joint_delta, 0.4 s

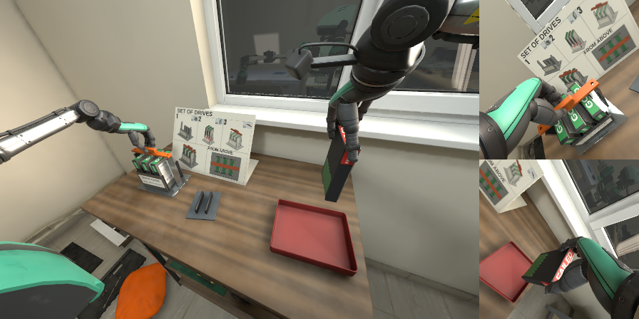R joints 120 31 -85 105 -102 94 -125, 497 -48 329, -4 -23 -97, 97 22 -9, 89, tips 15 0 126, 21 97 125, 3 111 125, -13 108 122, -28 101 104. L joints 59 89 -47 75 105 -56 -26, 513 591 187, 4 -2 -100, -99 13 -5, 7, tips 16 -36 124, 20 -59 125, 2 -56 125, -13 -54 121, -28 -83 109. Torso joints 210. Base. Head 22 28. Camera 159 34 512, 73 33 -60, 37 -93 -6

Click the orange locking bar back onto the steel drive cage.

R502500501500500502500485t495543497i499499500m502467500r502480503 L496504498502509503491493t498460478i499525488m502514493r501504498l500500500 B500500500
